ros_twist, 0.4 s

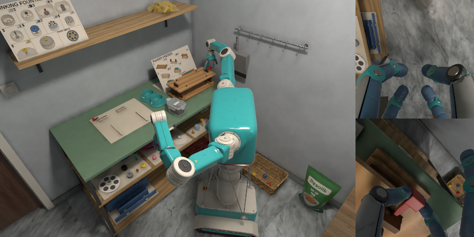R 192 -837 142, -1 -2 -100, -75 66 -1, 17, tips 0 -15 123, 76 0 122, 0 15 123, -75 0 122. L 367 273 239, 0 -1 -100, -100 -8 0, 29, tips 0 21 123, 21 0 123, 0 -21 123, -21 0 123. Base. Camera 78 1113 1167, 18 -75 -64, -98 -17 -7

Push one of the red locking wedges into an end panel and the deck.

right_twist: {linear: {x: 0.017, y: 0.008, z: -0.006}, angular: {x: -0.21, y: 0.10, z: 0.04}}
right_gripper: {position: 0.002}
right_thumb: {thumb_x: 0.000, thumb_y: 0.000, thumb_z: 0.000}
right_index: {index_x: 0.000, index_y: 0.000, index_z: 0.000}
right_middle: {middle_x: 0.000, middle_y: 0.000, middle_z: 0.000}
right_ring: {ring_x: 0.000, ring_y: 0.000, ring_z: 0.000}
left_twist: {linear: {x: 0.000, y: 0.000, z: 0.000}, angular: {x: 0.00, y: 0.00, z: 0.00}}
left_gripper: {position: 0.029}
left_thumb: {thumb_x: 0.000, thumb_y: 0.000, thumb_z: 0.000}
left_index: {index_x: 0.000, index_y: 0.000, index_z: 0.000}
left_middle: {middle_x: 0.000, middle_y: 0.000, middle_z: 0.000}
left_ring: {ring_x: 0.000, ring_y: 0.000, ring_z: 0.000}
cmd_vel: {linear: {x: 0.000, y: 0.000}, angular: {z: 0.000}}
